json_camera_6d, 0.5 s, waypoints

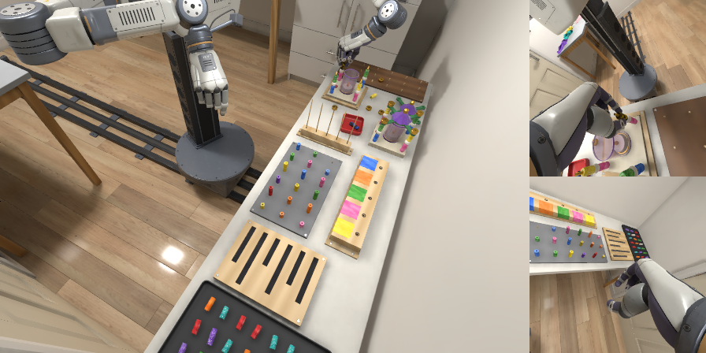R -119 -187 751, -3 58 81, 38 76 -53, 17, tips 15 24 125, 15 69 126, 6 43 74, -10 40 66, -22 39 60. L 301 -433 1087, -4 58 81, 98 16 -7, 2, tips 15 -34 124, 16 -59 125, 7 -44 68, -9 -40 60, -21 -40 54. Base. Camera 1517, 4 -58 -81
{"right": {"position": [-0.119, -0.187, 0.751], "rotation": [0.924, -0.295, 0.245, 0.382, 0.759, -0.526], "gripper": 0.017, "thumb": [0.015, 0.024, 0.125], "index": [0.015, 0.069, 0.126], "middle": [0.006, 0.043, 0.074], "ring": [-0.010, 0.040, 0.066], "little": [-0.022, 0.039, 0.060]}, "left": {"position": [0.301, -0.433, 1.087], "rotation": [0.175, -0.797, 0.578, 0.984, 0.163, -0.073], "gripper": 0.002, "thumb": [0.015, -0.034, 0.124], "index": [0.016, -0.059, 0.125], "middle": [0.007, -0.044, 0.068], "ring": [-0.009, -0.040, 0.060], "little": [-0.021, -0.040, 0.054]}, "base": [0.000, 0.000, 0.000]}

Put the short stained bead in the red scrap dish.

{"right": {"position": [-0.119, -0.187, 0.751], "rotation": [0.924, -0.295, 0.245, 0.382, 0.759, -0.526], "gripper": 0.018, "thumb": [0.015, 0.024, 0.125], "index": [0.015, 0.069, 0.126], "middle": [0.006, 0.043, 0.074], "ring": [-0.010, 0.041, 0.066], "little": [-0.021, 0.039, 0.059]}, "left": {"position": [0.303, -0.454, 1.057], "rotation": [0.175, -0.797, 0.578, 0.984, 0.163, -0.073], "gripper": 0.000, "thumb": [0.015, -0.044, 0.121], "index": [0.017, -0.049, 0.123], "middle": [0.007, -0.044, 0.064], "ring": [-0.010, -0.041, 0.057], "little": [-0.021, -0.041, 0.051]}, "base": [0.000, 0.000, 0.000]}
